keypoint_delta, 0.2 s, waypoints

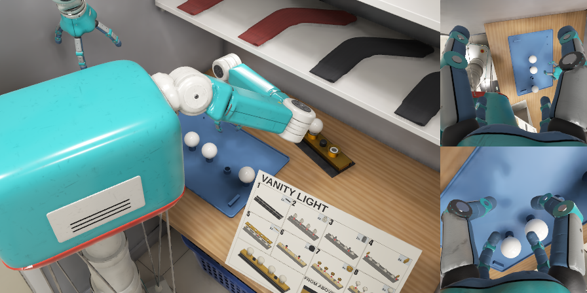R 44 1045 1068, 3 99 -11, -59 -7 -80, 61, tips 0 -37 123, 38 0 123, 0 37 123, -37 0 123. L -312 647 942, 0 93 37, 4 -37 93, 126, tips 0 73 123, 73 0 123, 0 -73 123, -73 0 123. Base. Camera 1157, 1 73 68, 100 -2 0

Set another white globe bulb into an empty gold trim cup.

R473502470482501517520498487t500501500i501500499m500500500r500500500 L500500500500500499499499499 B500500500
